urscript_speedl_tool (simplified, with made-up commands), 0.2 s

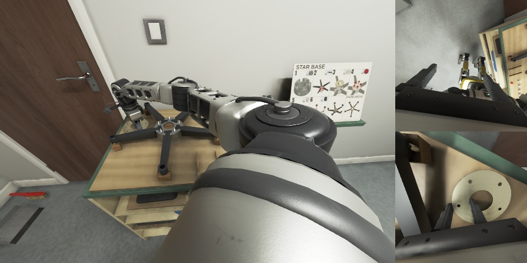R -292 427 496, 1 100 0, -65 0 76, 39. L -338 -34 -160, 0 100 0, 50 0 87, 110. Base. Head -60 42. Camera 451, 0 67 74, 100 0 0

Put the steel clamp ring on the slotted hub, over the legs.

right: speedl(in_tool([0.000, 0.000, -0.090, 0.00, 0.00, 0.03]), a=5)
right: rq_move(189)
left: speedl(in_tool([0.000, 0.000, 0.000, 0.00, 0.00, 0.00]), a=5)
left: rq_move(0)
set_base([0.000, 0.000, 0.00])
set_head([0.00, 0.00])
